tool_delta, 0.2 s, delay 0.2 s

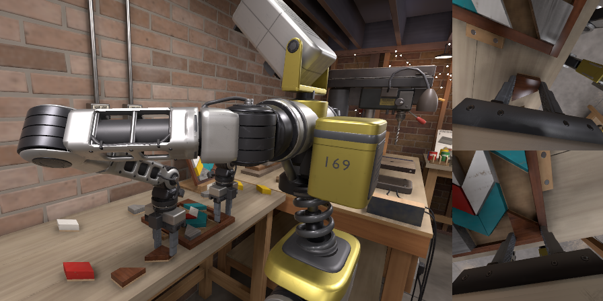R 6 406 792, 0 100 0, 61 0 79, 53. L -154 408 593, 0 100 0, 86 0 -51, 49. Base. Camera 439, 1 20 98, 100 -4 0

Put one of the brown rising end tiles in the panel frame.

R507509474500500493514 L508501460500500507495 B500500500
